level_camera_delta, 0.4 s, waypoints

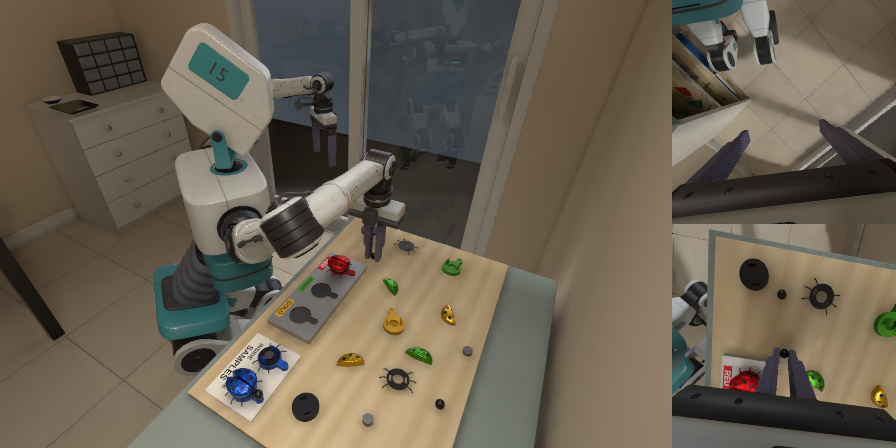R 94 625 738, 0 100 0, 87 0 -49, 16. L -47 583 1255, 0 100 0, -42 0 91, 128. Base. Camera 672, 0 58 81, 100 1 0

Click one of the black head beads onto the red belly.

R491459492499443501484 L500500500 B500500500
